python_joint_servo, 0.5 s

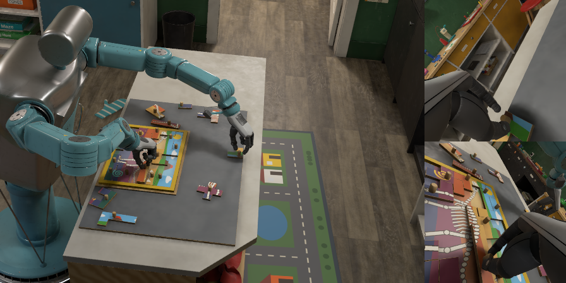R joints 135 44 -122 138 53 -45 65, 463 -89 50, 1 1 -100, 70 71 1, 0, tips 15 36 125, 16 59 126, 7 43 69. L joints 106 8 -87 43 81 -52 8, 778 58 44, 0 0 -100, -88 48 0, 10, tips 15 -29 124, 15 -64 126, 7 -44 74. Torso joints 95. Base. Camera 766 -1509 1271, -5 79 -61, 99 10 6
right.servo_j([2.352, 0.765, -2.134, 2.411, 0.931, -0.781, 1.140])
right.gripper.move(0.000)
right.move_thumb(0.015, 0.036, 0.125)
right.move_index(0.016, 0.059, 0.126)
right.move_middle(0.007, 0.043, 0.069)
left.servo_j([1.856, 0.143, -1.516, 0.744, 1.408, -0.902, 0.131])
left.gripper.move(0.010)
left.move_thumb(0.015, -0.029, 0.124)
left.move_index(0.015, -0.064, 0.126)
left.move_middle(0.007, -0.044, 0.074)
torso.move(0.095)
base.move(0.000, 0.000, 0.000)

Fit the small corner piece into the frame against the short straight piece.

right.servo_j([2.322, 0.764, -2.136, 2.408, 0.894, -0.785, 1.151])
right.gripper.move(0.001)
right.move_thumb(0.015, 0.042, 0.123)
right.move_index(0.017, 0.053, 0.124)
right.move_middle(0.007, 0.043, 0.068)
left.servo_j([1.841, 0.138, -1.516, 0.733, 1.403, -0.889, 0.125])
left.gripper.move(0.000)
left.move_thumb(0.015, -0.037, 0.124)
left.move_index(0.017, -0.053, 0.126)
left.move_middle(0.006, -0.044, 0.074)
